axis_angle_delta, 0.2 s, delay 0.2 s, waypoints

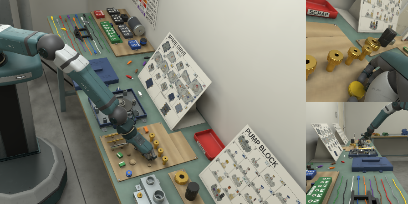R 590 532 -4, -8 19 -98, 88 47 2, 19, tips 17 23 106, 17 71 107, 6 44 74. Base. Camera 1366 90 1109, -65 36 -67, 39 91 12

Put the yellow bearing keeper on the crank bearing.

position: 0.0 0.1 0.0; rotation: -0.17 0.11 0.98 0.4; gripper: 1.7; thumb: -0.1 0.0 0.0; index: 0.0 -0.4 -0.1; middle: 0.0 0.0 -0.1
base: 0.0 0.0 0.0
